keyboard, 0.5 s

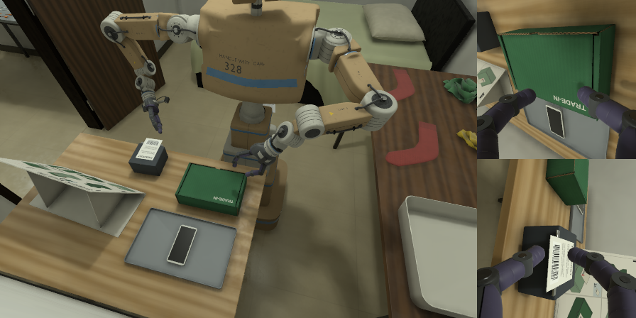R -360 793 778, 33 38 -86, -4 -91 -42, 23, tips 0 -20 146, 0 19 147. L 10 731 517, -61 79 3, 76 59 -27, 43, tips 0 30 146, 0 -29 147. Base. Camera 895, 0 79 61, 100 0 0

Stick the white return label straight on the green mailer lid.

R> a32 w14 k2 e2 L> r7 s2 i1 j1
